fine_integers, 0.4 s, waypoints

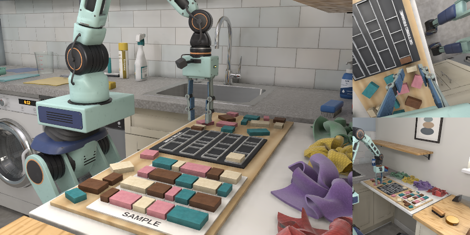R 412 70 56, 1 0 -100, -100 6 -1, 47. Base. Camera 827 -864 325, -45 85 -26, 88 47 0
41155,7018,5578,-21531,22860,-108,4707,0,0,0

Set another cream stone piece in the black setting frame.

41124,7424,5190,-21485,22880,-69,4706,-38,20,-2
